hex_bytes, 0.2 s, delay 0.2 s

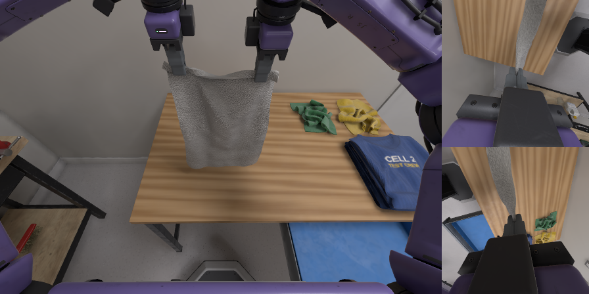R 92 216 384, 0 98 21, 0 -21 98, 5. L -92 200 384, 0 98 21, 1 21 -98, 5. Base. Head 0 52. Camera 1489, 0 78 62, 100 0 0

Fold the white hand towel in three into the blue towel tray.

7FD804803800800800FFF8037FC803800800800FFFA21800808800800
